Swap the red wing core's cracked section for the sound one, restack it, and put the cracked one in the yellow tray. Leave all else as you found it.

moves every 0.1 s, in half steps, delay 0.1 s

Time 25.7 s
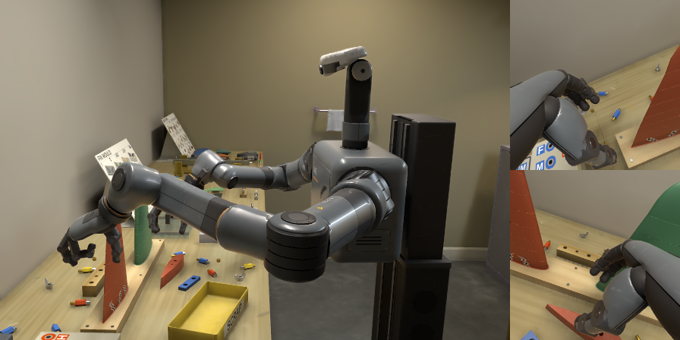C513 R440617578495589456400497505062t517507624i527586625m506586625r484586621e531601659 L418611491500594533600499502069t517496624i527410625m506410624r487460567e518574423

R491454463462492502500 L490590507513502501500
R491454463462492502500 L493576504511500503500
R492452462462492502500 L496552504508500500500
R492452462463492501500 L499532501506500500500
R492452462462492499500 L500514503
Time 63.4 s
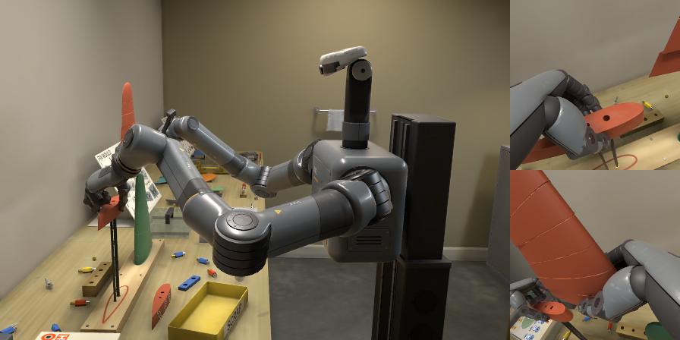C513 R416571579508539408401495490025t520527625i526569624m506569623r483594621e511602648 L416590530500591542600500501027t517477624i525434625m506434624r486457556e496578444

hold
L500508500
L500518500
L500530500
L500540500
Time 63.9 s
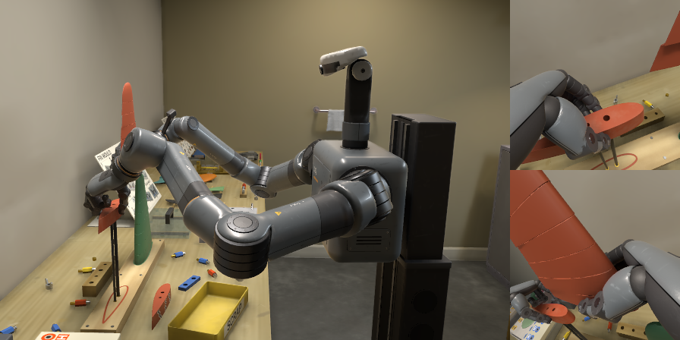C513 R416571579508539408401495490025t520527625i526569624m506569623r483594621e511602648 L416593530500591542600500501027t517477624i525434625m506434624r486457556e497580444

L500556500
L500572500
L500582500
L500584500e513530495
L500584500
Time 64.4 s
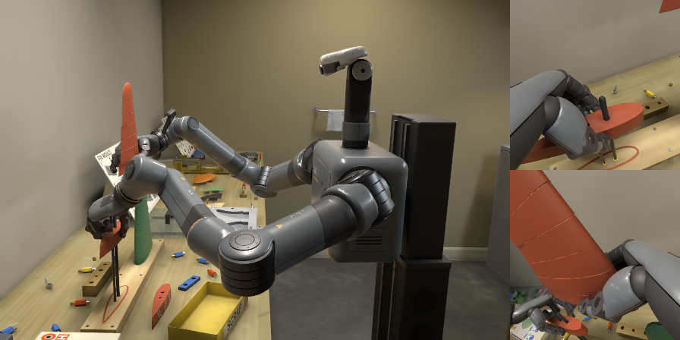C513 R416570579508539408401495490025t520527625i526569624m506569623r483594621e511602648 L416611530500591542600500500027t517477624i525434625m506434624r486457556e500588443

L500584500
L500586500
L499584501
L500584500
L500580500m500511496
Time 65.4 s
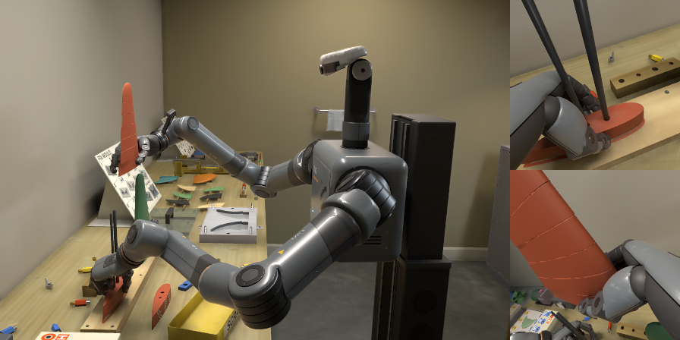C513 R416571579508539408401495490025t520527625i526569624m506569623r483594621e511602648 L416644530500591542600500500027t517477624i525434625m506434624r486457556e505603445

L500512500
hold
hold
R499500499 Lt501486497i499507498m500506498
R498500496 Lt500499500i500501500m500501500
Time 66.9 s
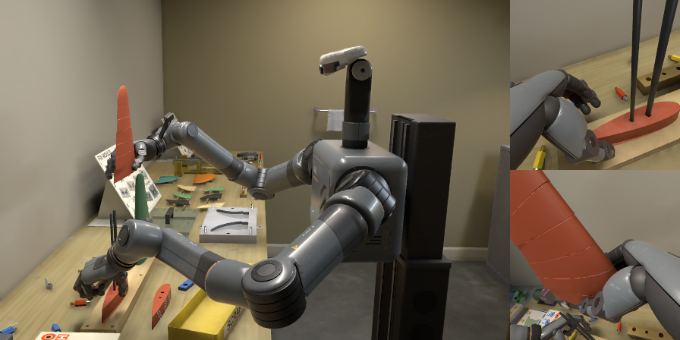C513 R416572566508539408401495490025t520527625i526569624m506569623r483594621e508603645 L416634509500591542600500501056t517490624i527418625m506417625r487460565e512594432

R502504460499498501500 L503424428r500500501e523442461
R502504460 L503420431e523444467
R502504460 L500414439497502503500
R502504460 L497408448496504507500
R502504460 L499402463493508513500
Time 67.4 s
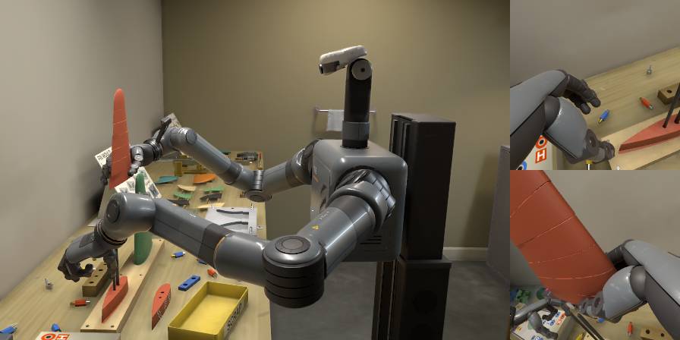C513 R416574555508538408401495489025t520527625i526569624m506569623r483594621e505604641 L416612492498591541600503499056t517490624i527417625m506417625r487460566e518580423

R502504460 L498396479492510517500
R502504460 L496394496489512520500
R501502462 L494394506488514524500
R499504460 L495396514486516526500
R500506459500498500500e490502487 L493396516486516529500e490468504
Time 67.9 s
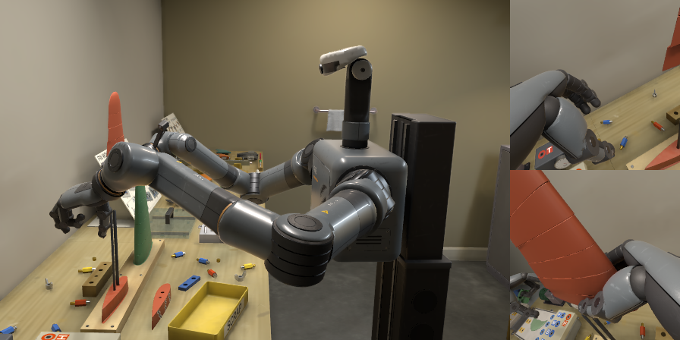C513 R416575544508538408401495489025t520527625i526569624m506569623r483594621e501605637 L414584490484593533597522486056t517490624i527417625m506417625r487460566e518571423

R501506462e485502483 L493396516486514529500
R501506465 L495394514488514527500
R502510469 L496396516488516527500
R501514476 L495398517488516527500
R501522482 L496408516488512524500
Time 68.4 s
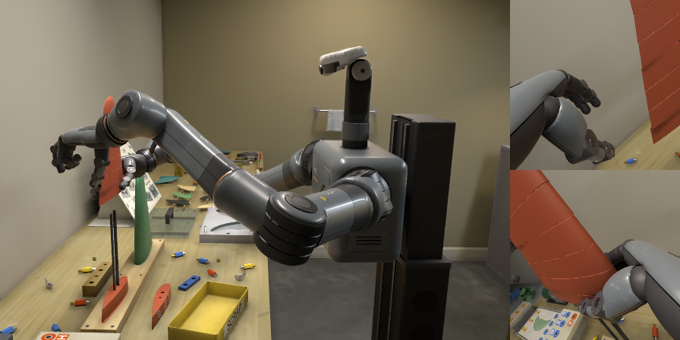C513 R416578535509539408401494488025t520527625i526569624m506569623r483594621e499607632 L411556494464590525585543469056t517490624i527417625m506417625r487460566e514564426

R501522487 L496422513489510520500
R501522493 L497446509495508514500e492478509
R501520496 L500468506497506509500e496488504
R501516499 L500486500499502504500e499496501
R501514499 L500496500
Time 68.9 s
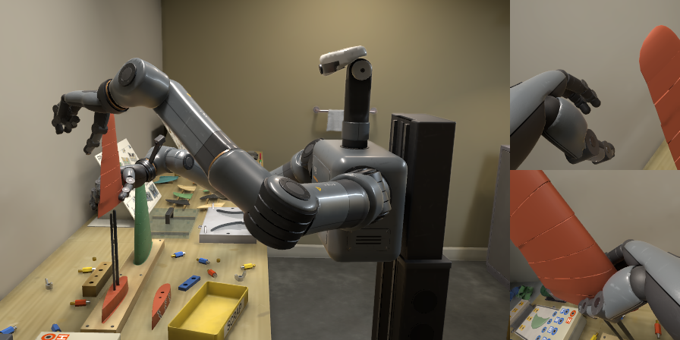C513 R416584533509539408401495488025t520527625i526569624m506569623r483594621e500609631 L410543496455587523577550461056t517490624i527417625m506417625r487460566e512560428

R500508500
R501504501
R501500501
hold
hold
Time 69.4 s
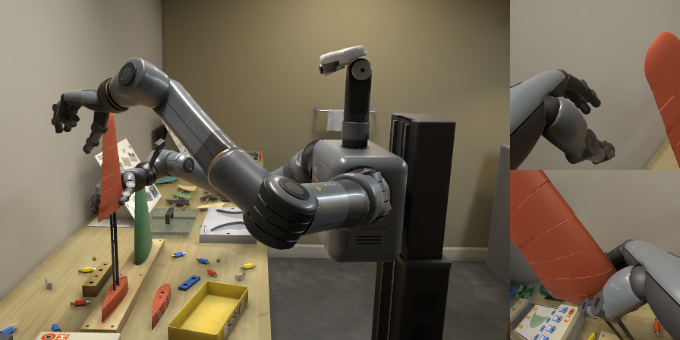C513 R416586533509539408401494488025t520527625i526569624m506569623r483594621e500610631 L410543496455587523577550461056t517490624i527417625m506417625r487460566e512560428

hold
Li500499500
Lt516492501i501490499m500496501r500500502
Lt541472494i503471494m500483502r500501515
Lt552449478i505453482m500458497r499475546
Lt536434461i504460480m500443482r494424545
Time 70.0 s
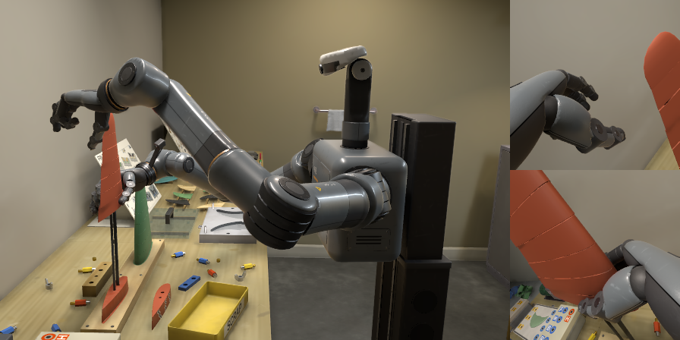C513 R416586533509539408401495488025t520527625i526569624m506569623r483594621e500610631 L410543496455587523577550461056t560463618i530386619m506395627r487459589e512560428

Lt496433456i503474481r492404515
Lt483457471i502487488m500480486r493424482
Lt484481488i501492492m500491491
Lm500493492
L501500501t497498499r500497497
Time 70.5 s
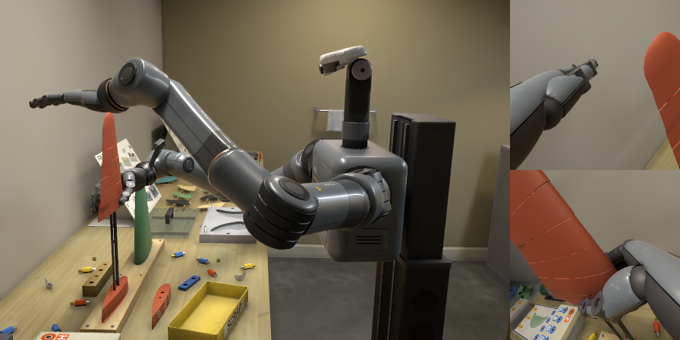C513 R416586533509539408401495488025t520527625i526569624m506569623r483594621e500610631 L410543496455587523577550461028t560398574i533358597m506350604r478357598e512560428

R500500500 L502500510
R501502501 L501500523
R501506501 L501500545
R501508501 L500500566
R500508500 L501500586
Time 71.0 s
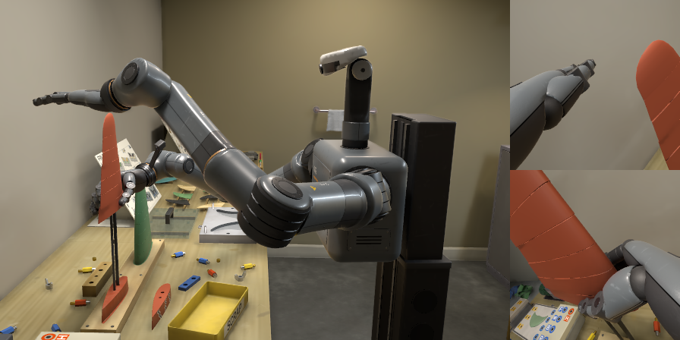C513 R416587533509539408401494488025t520527625i526569624m506569623r483594621e501610631 L410543505455587523577550461028t558397574i533357597m506347601r478356597e507560431

R500508500 L501502598
R501508501 L501500603
R501508501 L502500605e457490553
R501506501 L504500600
R501506501 L502502590
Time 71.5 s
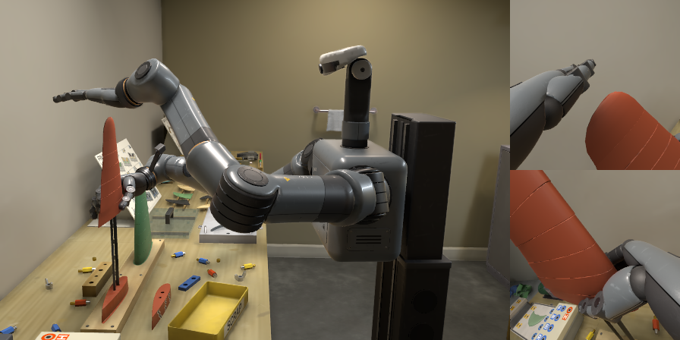C513 R416589533509539408401495488025t520527625i526569624m506569623r483594621e502611631 L410543532455587523578550461028t558397574i533357597m506347601r478356597e495558446

R501504499 L500514569
R500502500 L501524548
L501532525
L502538510
L502534504
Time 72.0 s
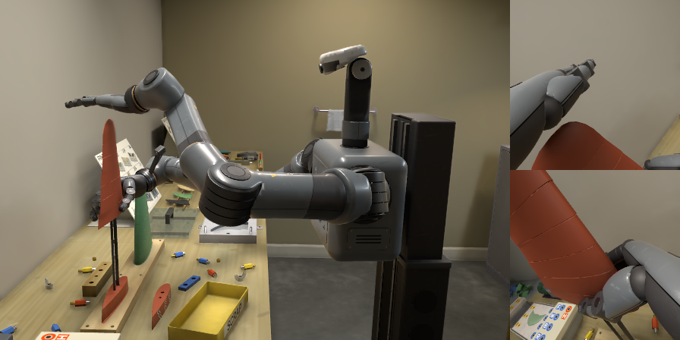C513 R416590533509539408401495488025t520528625i526569624m506569623r483594621e502611631 L410550544455587523577550461028t558397574i533357597m506347601r478356597e491561452

L501524501
L501514501
hold
hold
L501498499
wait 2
R503498500
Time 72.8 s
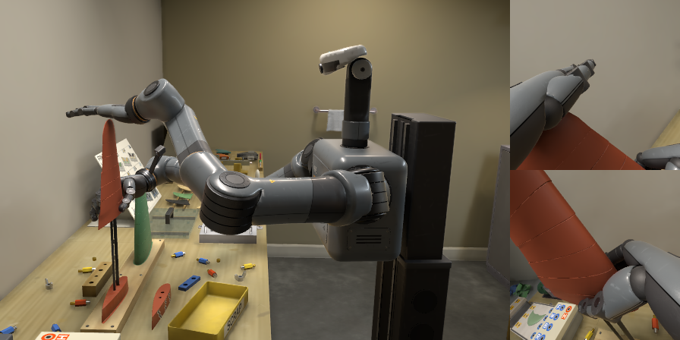C513 R416590533509539408401495488025t520528625i526569624m506569623r483594621e502611631 L410554544455587523577550461028t558397574i533357597m506347601r478356597e491563451

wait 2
L500502500
L500506500
L500512500
L503514500
L503514500
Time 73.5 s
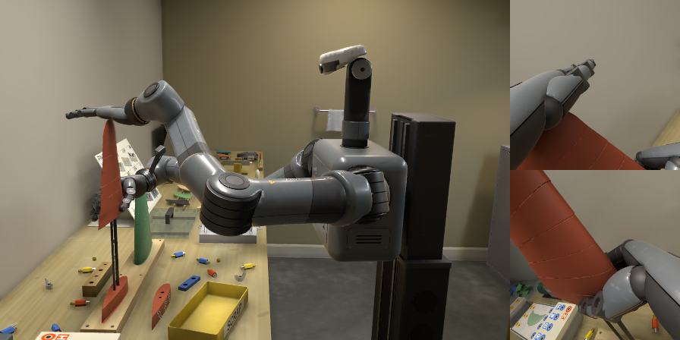C513 R416590533509539408401495488025t520528625i526569624m506569623r483594621e502611632 L410555544455587523577550461028t558397574i533357597m506347601r478356597e491564451

L500512500
R503500500 L499512501
R501502501 L500514503500500500500
R501508501 L500520503
R501516501497500500500 L500526503e503510494
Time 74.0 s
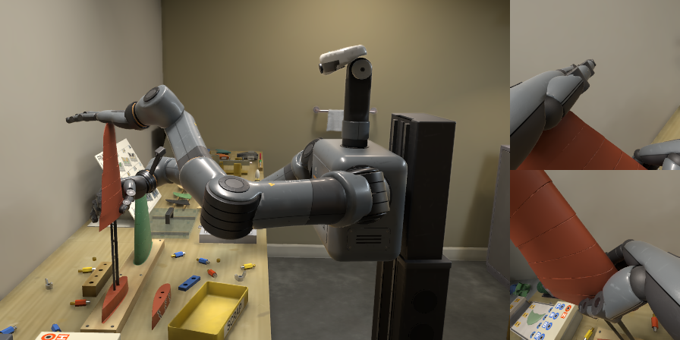C513 R416591533509539408401495488025t520528625i526569624m506569623r483594621e503612632 L410558544455587522577550461028t558397574i533357597m506347601r478356597e491565451

R500520500 L500532503e503514494
R500522500 L500536500e504518493
R501522501 L500536500
R503524500 L500538500
R501526501 L499540501
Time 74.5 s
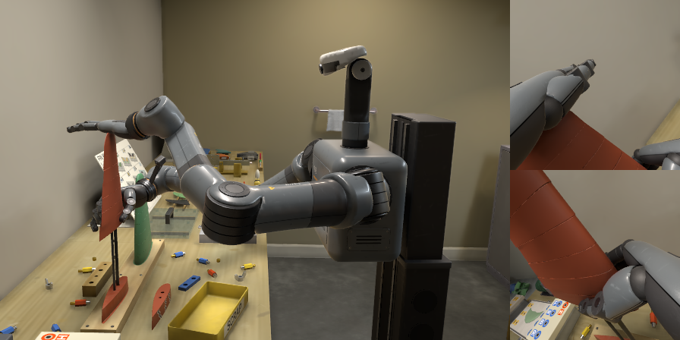C513 R416598533509538408401495488025t520528625i526570624m506569623r483594621e505615631 L410564544455587522577550461028t558397574i533357597m506347601r478356597e492568450

R501526501 L499542501
R501524501 L499540501
R501518501 L499536501
R501512501 L499530501
R501506501 L500524500
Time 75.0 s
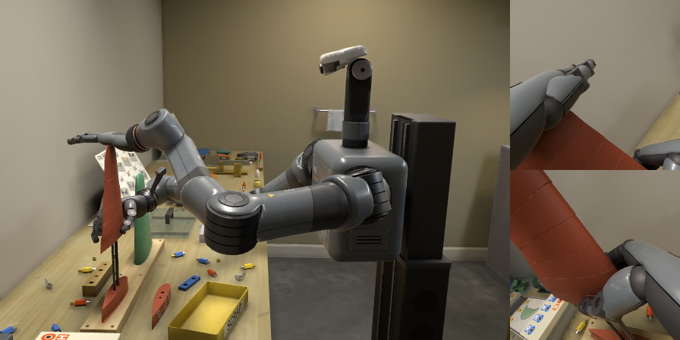C513 R416605533509538408401495488025t520528625i526570624m506569623r483594621e507617631 L410571544455587522577550461028t558397574i533357597m506347601r478356597e492572449

hold
hold
hold
R501496501 L499514501
R501502501 L499518501
R501510501 L499526499
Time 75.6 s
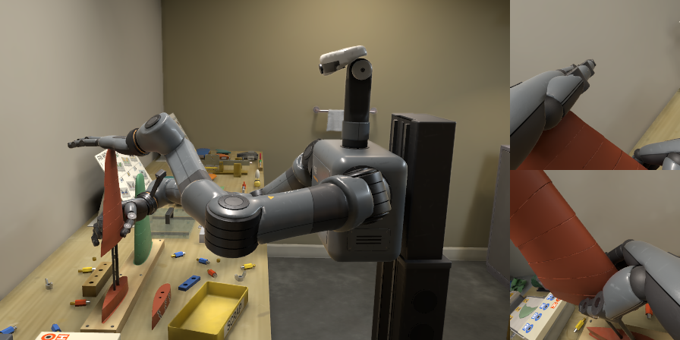C513 R416606533509538408401495488025t520528625i526570624m506569623r483594621e507617631 L410573544455587521577550460028t558397574i533357597m506347601r478356597e493573449

R501516501 L499534499
R501520501 L497538500
R501524501 L499542501
R501526501 L499542501
R501526501 L497544500
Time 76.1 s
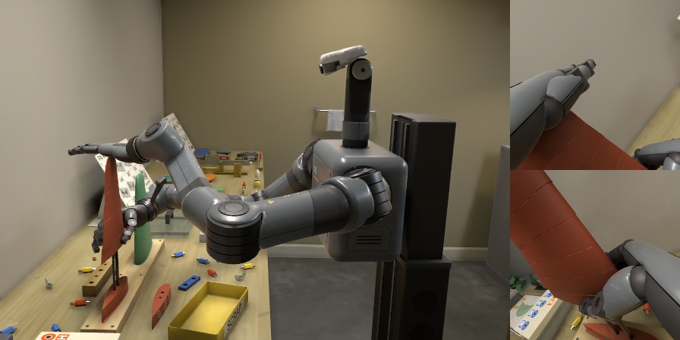C513 R416612533509538408401495488025t520528625i526570624m506569623r483594621e509619631 L410578544455587521577550460028t558397574i533357597m506347601r478356597e493576448

R501526501 L497544500
R501526501 L499544499
R501528501 L499546499e508520491
R501528501 L497546500e507524496
R501526501 L497544500e506530500
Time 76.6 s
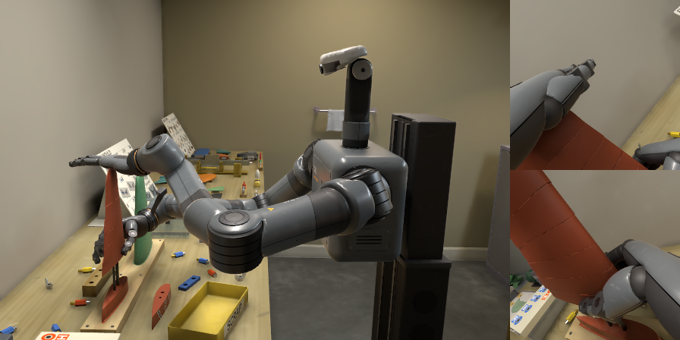C513 R416619533509538408401494488025t520528625i526570624m506569623r483594621e510621630 L410586544455587521577550460028t558397574i533357597m506347601r478356597e494580448

R501528501 L497546500e507530498
R501530501 L497548500
R501530501 L497548500
R501528501 L496546499
R501524501 L496542499
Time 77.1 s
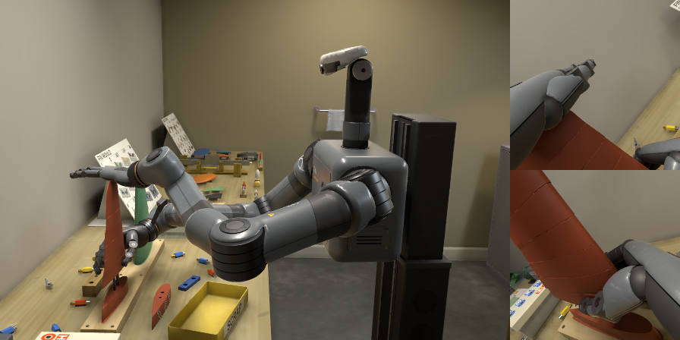C513 R416627533509538408401494488025t520529625i526570624m506570623r483594621e512623630 L410593544455587521577550460028t558397574i533357597m506347601r478356597e495584447

R501518501 L496536502
R500512500 L496530502
R500506500 L497524500
hold
hold
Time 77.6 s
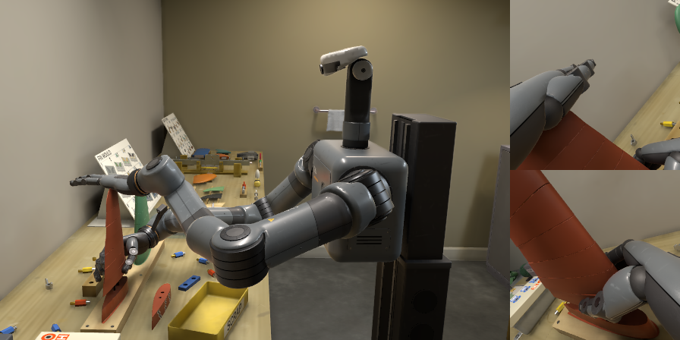C513 R416630533509538408401495488025t520529625i526570624m506570623r483594621e512623629 L410596544455587521577550460028t558397574i533357597m506347601r478356597e496586447

R501498501
hold
L497518500
R501500501 L499520501
R500504500 L500522500
R500506500503500500500 L500526500
R500506500 L499526501
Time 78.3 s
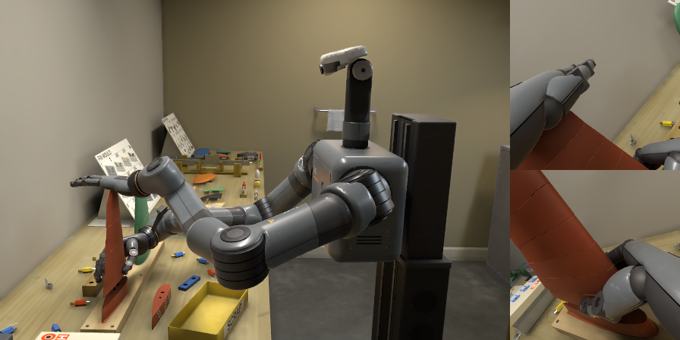C513 R416631533509538408401495488025t520529625i526570624m506570623r483594621e512623629 L410597544455587521577550460028t558397574i533357597m506347601r478356597e496587447

R500506500 L497526500
R499508501503500500500 L497528500
R499508501 L497528500
R500508500503502500500 L497528500
R500508500 L497528500
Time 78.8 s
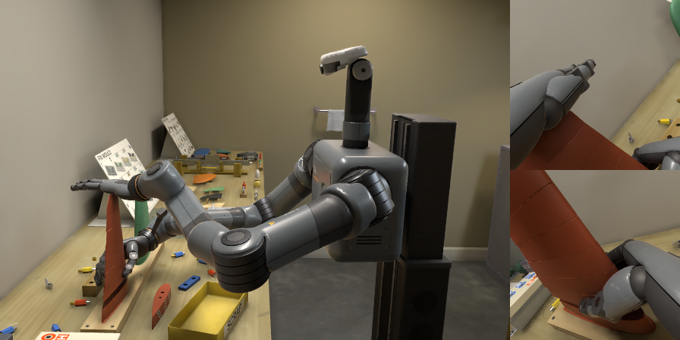C513 R416634533509540409401495488025t520528625i526570624m506570623r483594621e512624629 L410600544455587521577550460028t558397574i533357597m506347601r478356597e496588447

R499508501 L497530500
R499508501501500499500 L496530499
R499508501 L496532499
R499508501503502500500 L496532499503500500500
R499508501503502500500 L496532499
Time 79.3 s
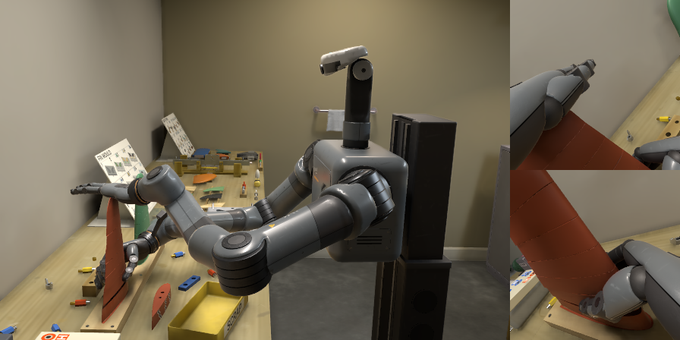C513 R416636533508542409401496489025t520529625i526570624m506570623r483594621e513624628 L410602543455587521577550460028t558397574i533357597m506347601r478356597e497589447

R497508500 L496532499
R497504500501500499500 L496532499
L494530500
L493530499
R499500501 L494532497
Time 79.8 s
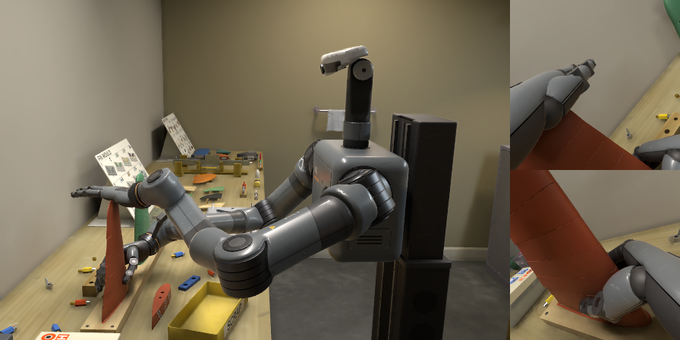C513 R416637533508543410401496489025t520529625i526570624m506570624r483594621e513624628 L410604543455587520577550460028t558397574i533357597m506347601r478356597e497590448

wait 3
R497502500t502511497i499494498m500494498 L494526500
R497500500t500499500i500499500m500499500 L496520502
Ri500501500m500501500r500501500 L496510502
R499496501t500499500i500502500m500502500r500502500 L499502501e503502497
R500492508t500499500i500502500m500502500r500503500 L500492503
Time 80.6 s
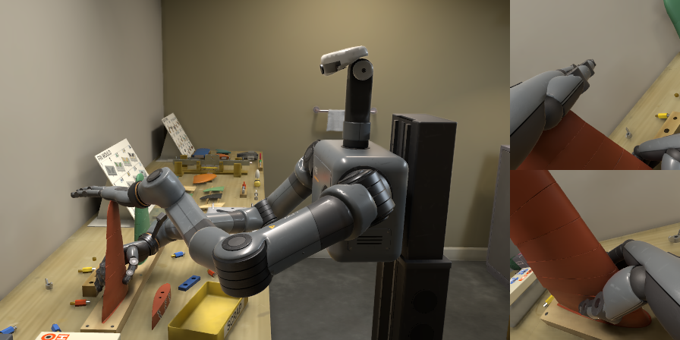C513 R416637533508543410401496489029t519526625i526571624m506571624r483594621e513624628 L410604543455587521577549460028t558397574i533357597m506347601r478356597e497589447

R500486520t501498500i500503500m500503500r500504500 L500478503
R501472540500502500500t500489499i501509501m500509501r499508500 L500454503
R500454555t498484499i501514501m500514501r499507500 L500432497
R501432557500506500500t498488498m500510500r499506500 L502424477
R503414549500512500500t498494499i500504500m500504500r500504500 L502428455
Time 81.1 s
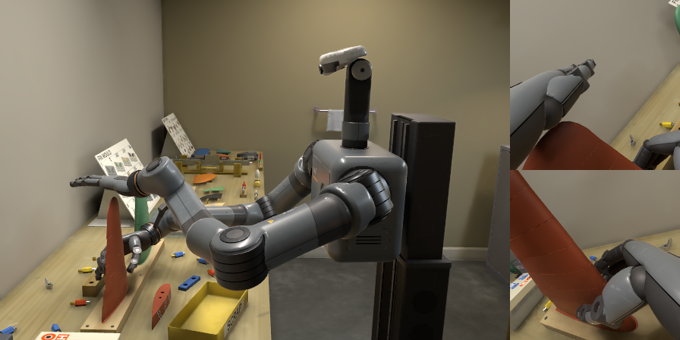C513 R416629542506543410400496491053t518513624i527584625m506583625r482604621e515620635 L410593543455587522577550461028t558397574i533357597m506347601r478356597e496583446

R502404544500516500500i500499500m500499500r500501500 L501454426e531462447
R509404539500516500500i500497500m500498500r500498500 L501482404
R536420532500514500500r500496500 L500496395
R567444525501508499500r500496500 L500498395
R587468516503504500500i500499500r500496500 L500496395
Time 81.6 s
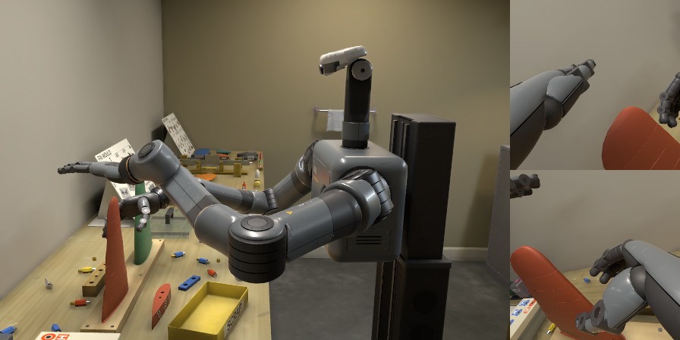C513 R421606553494543410400496505057t517510624i527584625m506583625r482603621e522618643 L410585521455586522577550461028t558397574i533357597m506347601r478356597e508576430

R588488504507500498500r500496500 L502496400
R563514483518496495500r500496500 L501498409e554466461
R535532467531494491500r500496500 L500500422
R518540461537494491500r500495500 L497500445
R513540460538494489500r500495500 L498502468
